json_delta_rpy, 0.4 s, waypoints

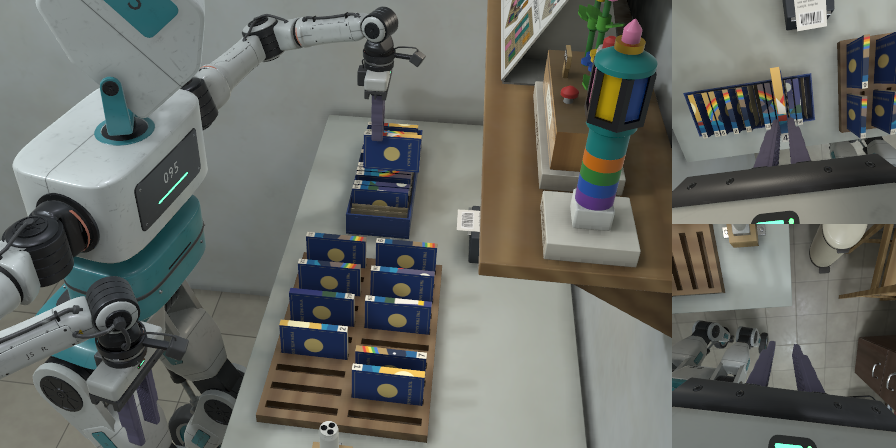R 270 -350 181, 0 0 -100, 0 -100 0, 32. L 356 517 224, 1 -1 -100, 21 -98 1, 14. Base. Camera 841 -971 1191, -29 73 -62, 93 36 -1

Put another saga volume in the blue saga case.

{"right": {"position": {"x": -0.1, "y": 0.0, "z": 0.0}, "rotation": {"roll": -0.1, "pitch": 0.0, "yaw": 0.0}}, "left": {"position": {"x": -48.2, "y": 145.9, "z": 0.3}, "rotation": {"roll": 1.1, "pitch": -0.1, "yaw": 0.0}, "grip": 0.00}}
